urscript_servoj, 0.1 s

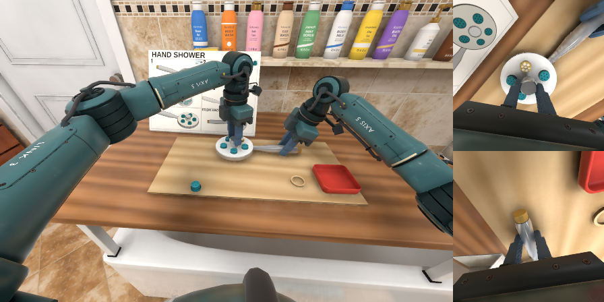R joints 73 24 -54 75 -103 96 129, 572 -99 26, 10 33 -94, -99 -7 -13, 25. L joints 95 12 -83 63 -90 99 -3, 560 59 56, 1 0 -100, -81 -59 0, 31. Torso joints 250. Base. Camera 115 14 351, 78 12 -61, 16 -99 0
servoj([1.2783, 0.4161, -0.9417, 1.3151, -1.8038, 1.6672, 2.2507]) # right
rq_move(196) # right
servoj([1.6552, 0.2138, -1.4421, 1.0934, -1.5686, 1.7324, -0.0521]) # left
rq_move(184) # left
set_torso([0.250])
set_base([0.000, 0.000, 0.0000])

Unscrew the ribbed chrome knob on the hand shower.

servoj([1.2778, 0.4158, -0.9417, 1.3137, -1.8047, 1.6668, 2.2539]) # right
rq_move(255) # right
servoj([1.6564, 0.2119, -1.4442, 1.0919, -1.5693, 1.7337, 0.4105]) # left
rq_move(253) # left
set_base([0.000, 0.000, -0.0001])
